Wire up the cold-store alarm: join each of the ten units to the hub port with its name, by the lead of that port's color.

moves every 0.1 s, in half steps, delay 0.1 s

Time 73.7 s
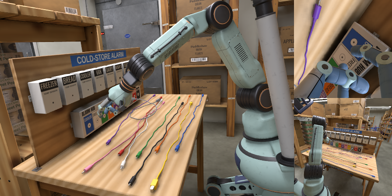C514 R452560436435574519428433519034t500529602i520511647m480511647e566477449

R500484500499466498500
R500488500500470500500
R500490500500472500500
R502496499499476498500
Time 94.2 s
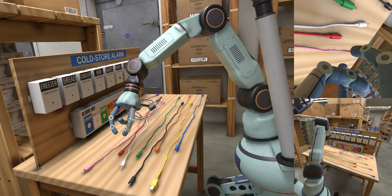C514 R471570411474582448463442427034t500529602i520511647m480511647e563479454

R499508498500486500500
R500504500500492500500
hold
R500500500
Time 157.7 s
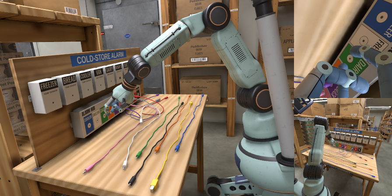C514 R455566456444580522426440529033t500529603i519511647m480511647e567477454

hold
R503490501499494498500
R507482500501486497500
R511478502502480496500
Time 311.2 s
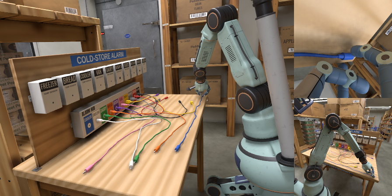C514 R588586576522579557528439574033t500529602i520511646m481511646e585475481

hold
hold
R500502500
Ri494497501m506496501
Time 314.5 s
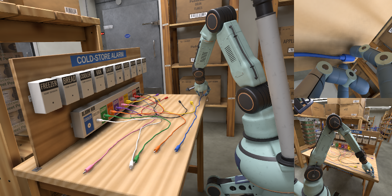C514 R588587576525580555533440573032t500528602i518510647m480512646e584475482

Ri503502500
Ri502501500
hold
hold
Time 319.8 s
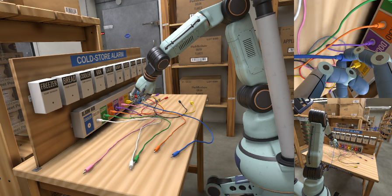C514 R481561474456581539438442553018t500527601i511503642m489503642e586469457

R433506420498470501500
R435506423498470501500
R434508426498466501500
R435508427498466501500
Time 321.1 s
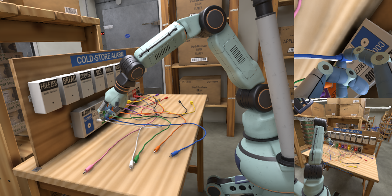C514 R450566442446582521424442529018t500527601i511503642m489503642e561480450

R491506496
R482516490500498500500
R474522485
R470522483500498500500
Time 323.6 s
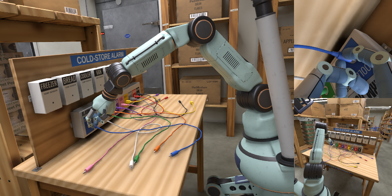C514 R438572439446582519422443527017t500527601i512502642m489501642e550488447

R494498502
R491500501
hold
hold
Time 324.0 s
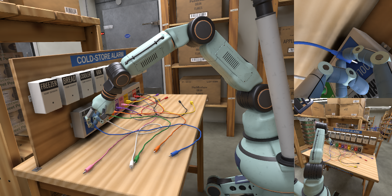C514 R437572440446582519422443527017t500527601i512502642m490502642e550489447

R502500499
R503500498
R503500498
hold
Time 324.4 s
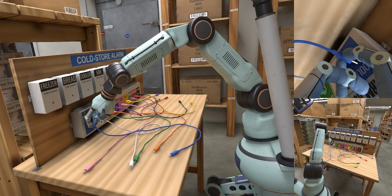C514 R437572440446582519422443527017t500527601i511502642m490502642e550489447

hold
hold
R508500497
R516500495
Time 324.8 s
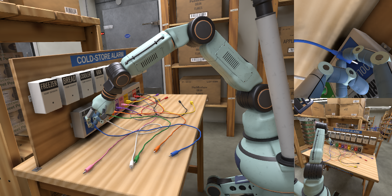C514 R437572440446582519422443527017t500527601i511502642m490502642e550489447

R517500494
R516500495
hold
hold
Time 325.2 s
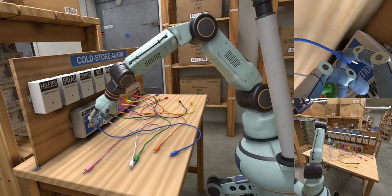C514 R441572438446582519422443527017t500527601i511502642m490502642e552487447

hold
hold
R517504494
R533508489
R547516485
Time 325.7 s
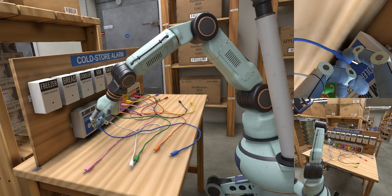C514 R443572438446582519422443527017t500527601i511502642m490502642e553486447

R554530480
R549540483500502500500
R539544487501502502500
R525538491
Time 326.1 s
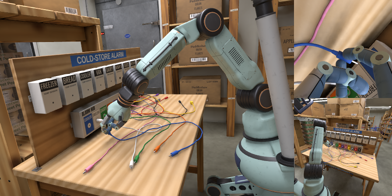C514 R453579434446582519423442527017t500527601i511502642m490502642e557483447

R513530494
R503516498
hold
hold
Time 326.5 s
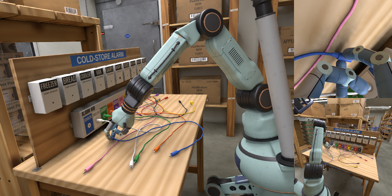C514 R456584433445581520423442527017t500527601i511502642m490502642e557483446

hold
hold
hold
R500502500
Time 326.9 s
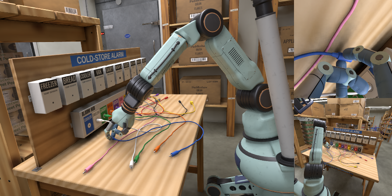C514 R456584433445581520423442527017t500527601i511502642m490502642e557483446

R498502501
hold
hold
hold
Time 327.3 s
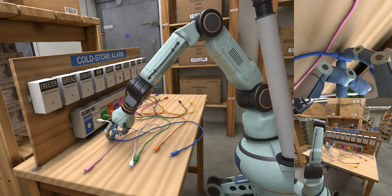C514 R456584433445581520423442527017t500527601i512502642m490502642e556483446

hold
Rt500501501i506504499m494504499
Rt500500498
hold
Ri507505501m492505501
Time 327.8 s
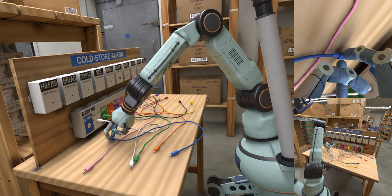C514 R456584433445581520423442527021t500528601i514504641m487505641e556483446

Ri506506504m493505504
Ri503505504m496504504
Rt500500501i500502503m500502503
Ri499501503m501501503
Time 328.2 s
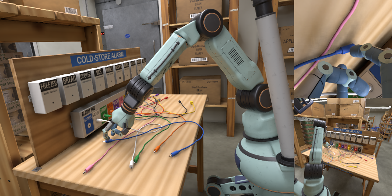C514 R456584433445581520423442527033t500527599i521510644m479510644e556483446

Rt500501502m501501502
Rt500501502
Rt500501502
Rt500500502
Rt500500501
R500500500498492501500
R500500500498482501500
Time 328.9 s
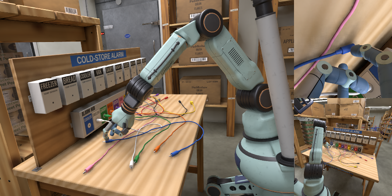C514 R456584433445581520423442527034t500528602i520511647m480511647e556483446

R500498500500474500500
R500496500500470500500
R500496500500470500500
R500496500500470500500
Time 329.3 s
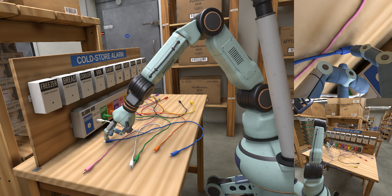C514 R456584433442581510420442513034t500528602i520511647m480511647e558482448

R500496500500470500500
R500498500498470501500
R500506500498474501500
R499514498500480500500
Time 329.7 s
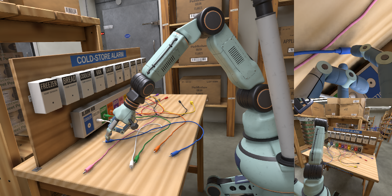C514 R456583432442581496419441495034t500528602i520511647m480511647e560481451

R499518498
R500518500500496500500
hold
R500504500
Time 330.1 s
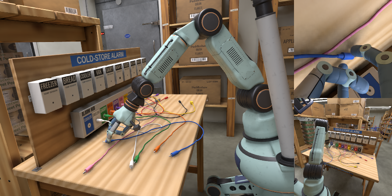C514 R455587432442581491420441488034t500528602i520511647m480511647e558482452

hold
hold
Ri492496500m508495500
Ri484491492m516491492
Ri483491491m516491491
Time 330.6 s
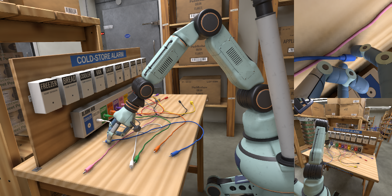C514 R455587432442581491420441488032t500528602i519511647m481511647e558482452

Ri484491490m516491490
Ri484493489m516493489
Ri483494489m517495489
Ri483496490
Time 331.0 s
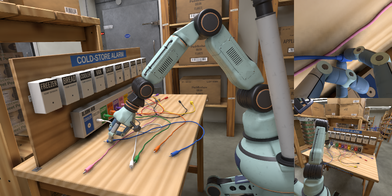C514 R455587432442581491420441488019t500528602i511503643m489503642e558482452

Rt500500499m517497490
Rt500500498
hold
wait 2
R500496500500504500500
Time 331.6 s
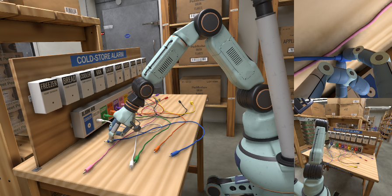C514 R455587432442581491420441488018t500528600i511502642m489502642e558482452

R500488500500508500500
R498476504500514500500
R496470509500520500500
R492462517501526502500
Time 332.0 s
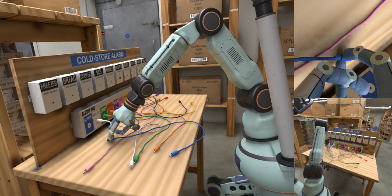C514 R455584433442581494419441493018t500528601i511502642m489502642e559481452

R486456523501532502500
R484454527501534502500
R482454528500534500500
R482458523500530500500
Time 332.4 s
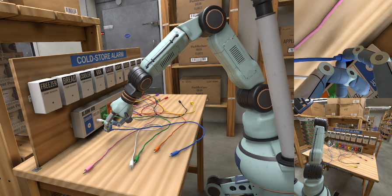C514 R453576438441580507420441510018t500528600i511502642m489502642e562480451

R485464517501526502500
R489472509503520501500
R493480504502514499500
R497490502500508500500
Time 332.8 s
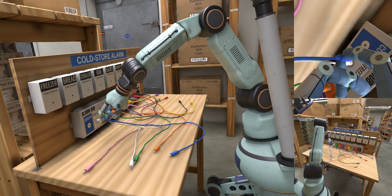C514 R450567442443580519424440526018t500528600i511502642m489502642e561480450

hold
hold
hold
R489510493500498500500
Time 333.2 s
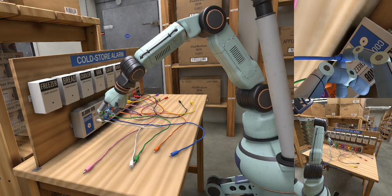C514 R449566442444580521425440528018t500528601i511502642m489502642e561480450

R476518489500496500500
R467526485500496500500
R464526485500496500500
R469518489500496500500
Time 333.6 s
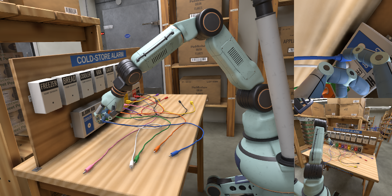C514 R445569440444580520424440527018t500528600i511502642m489502642e557483448

R479510497500496500500
R489504502
hold
hold
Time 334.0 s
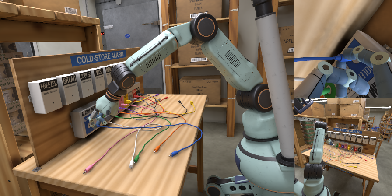C514 R440572439444581519423441525018t500528600i511502642m489502642e552487447

hold
R498498501500504500500
R496498500500506500500
R491500501500506500500
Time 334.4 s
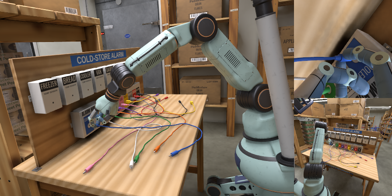C514 R440572439444580520424441526018t500528600i511502642m489502642e552487447

R490500504
R490500504
R490500504
hold
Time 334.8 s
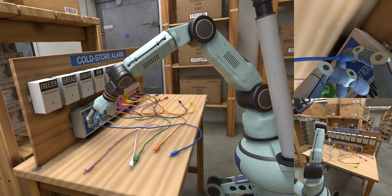C514 R438572440444581521424441528018t500528600i511502642m489501642e551488447

hold
hold
hold
R495500503
R490500504
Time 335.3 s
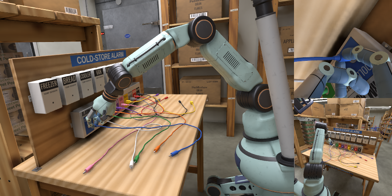C514 R438572440444580521424441528018t500528601i511501642m489501641e550488447

R489500505
R490500504
R492500503
hold
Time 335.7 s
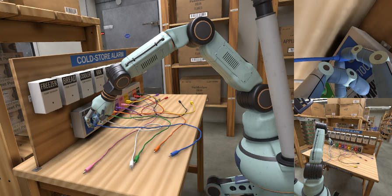C514 R436572440444581521424441528018t500528600i511499641m489499641e549489447

R500502500
R502502499
hold
hold
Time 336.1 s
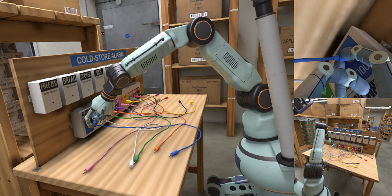C514 R436572440444580521424441528018t500528601i511499641m489499641e549489447

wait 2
Ri503503500m498503500
Ri508504499m492504499
Rt500500501
R500500500i508504498m492504498
